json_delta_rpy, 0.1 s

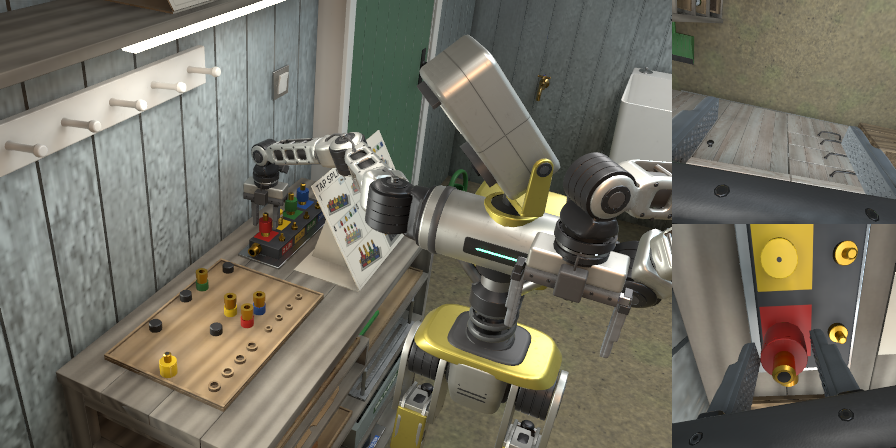R -245 -678 902, 0 0 -100, -18 98 0, 46. L 381 135 1311, 0 0 -100, 0 100 0, 110. Base. Camera 1133 153 1857, -78 -35 -51, -44 90 6

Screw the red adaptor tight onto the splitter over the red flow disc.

{"right": {"rotation": {"roll": 0.0, "pitch": 0.0, "yaw": 0.1}}}
